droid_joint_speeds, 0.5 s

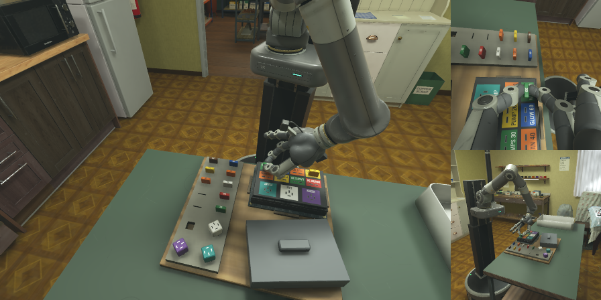R joints -9 53 39 118 -94 88 -126, 428 134 84, 12 -64 -76, -96 -28 8, 3, tips 0 -14 175, 30 105 172, 0 13 177, -30 105 172. Torso joints 838. Base. Camera 898 282 580, -61 -41 -68, -54 84 -1

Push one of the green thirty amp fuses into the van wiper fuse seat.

[0.00, -0.01, 0.00, 0.00, 0.01, 0.00, -0.01, 0.92, 0.000, -0.014, 0.003, 0.000, 0.018, -0.012, 0.000, 0.017, 0.004, 0.000, 0.018, -0.012, 0.000, 0.000, 0.000, 0.000]
